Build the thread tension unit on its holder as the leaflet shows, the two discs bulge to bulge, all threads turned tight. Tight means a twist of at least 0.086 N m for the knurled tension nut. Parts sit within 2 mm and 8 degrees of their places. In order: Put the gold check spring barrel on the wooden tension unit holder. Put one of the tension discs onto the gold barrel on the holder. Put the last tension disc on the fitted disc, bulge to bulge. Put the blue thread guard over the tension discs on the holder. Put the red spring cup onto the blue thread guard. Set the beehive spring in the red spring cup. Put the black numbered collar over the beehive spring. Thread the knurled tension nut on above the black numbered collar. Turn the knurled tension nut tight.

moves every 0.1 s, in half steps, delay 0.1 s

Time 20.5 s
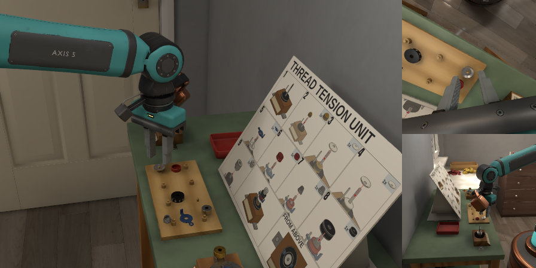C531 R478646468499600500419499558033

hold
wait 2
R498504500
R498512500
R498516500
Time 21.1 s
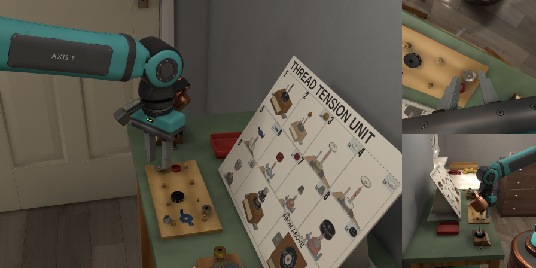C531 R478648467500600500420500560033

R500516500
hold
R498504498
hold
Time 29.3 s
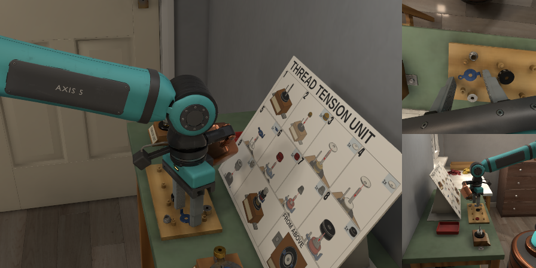C531 R494651427500600500447500585049

hold
hold
R498500500
R498500500500500500489
hold
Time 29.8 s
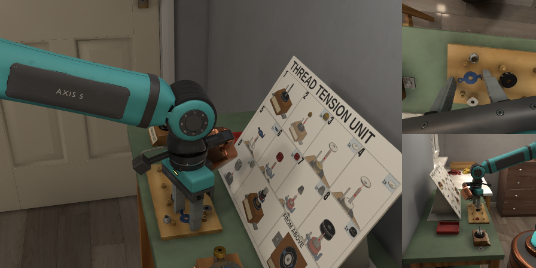C531 R494653427500600500447500585049

hold
R498500500500500500494
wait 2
R498480500500496500500
R498460500500490500500
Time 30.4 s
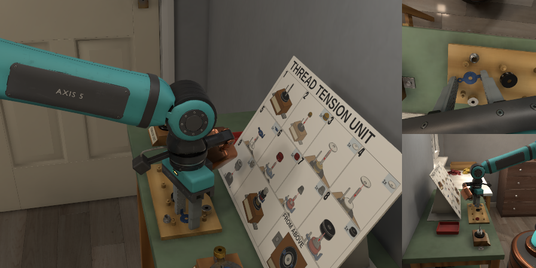C531 R494653427500600500447500585041

R497442508500478500500
R494436515500464500500
R493444529500454500500
R491454541500450500500
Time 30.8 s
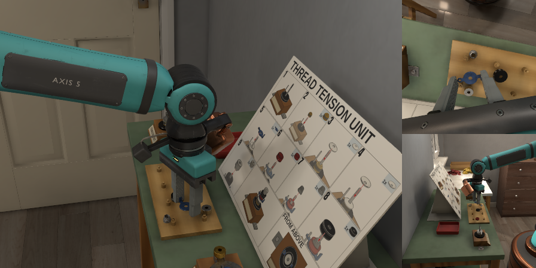C531 R494644429500600500434500575041

R490468549500450500500
R488476553502450500500
R488482557502448500500
R488484557502448500500
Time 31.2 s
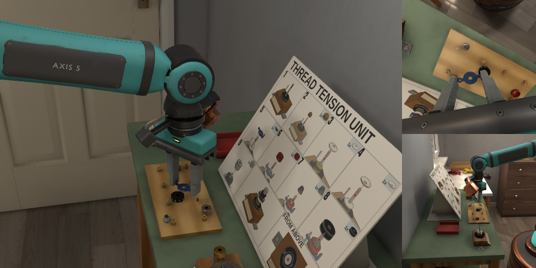C531 R492639438500600500416500554041

R487488559500448500500
R489488559500450500500
R489490559500450500500
R489488559500448500500
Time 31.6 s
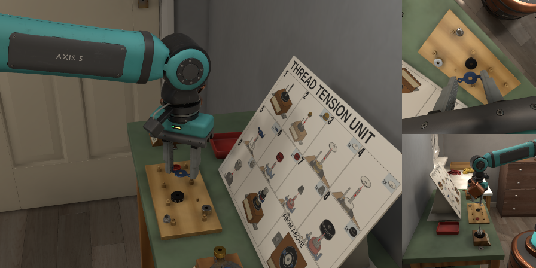C531 R491638446500600500405500531041

R487490559500448500500
R487488559500448500500
R487490559502448500500
R487488559502450500500
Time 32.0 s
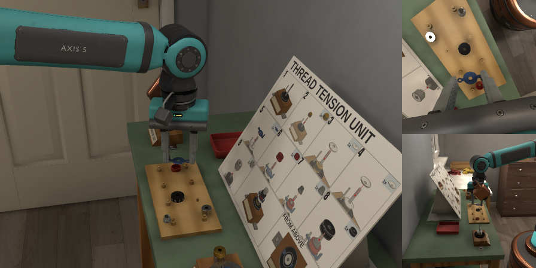C531 R489636457500600499400500500041

R487490559502450500500
R488490557500450500500
R487490559500448500500
R488488557500448500500
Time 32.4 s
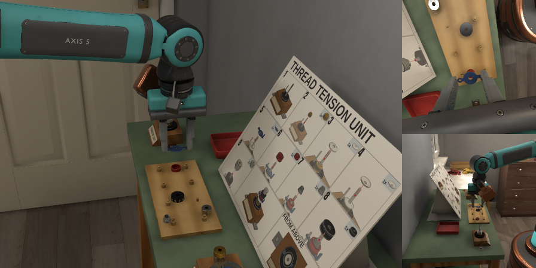C531 R488635466500600500404500472041

R487488559500448500500
R488488557500448500500
R487490559500448500500
R489490559502450500500
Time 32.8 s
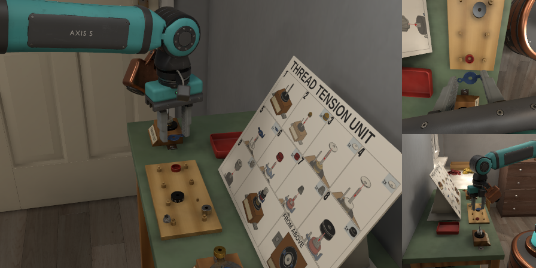C531 R486634474500600499414500449041

R489490559502450500500
R488490557502450500500
R488488557500448500500
R487488559500448500500
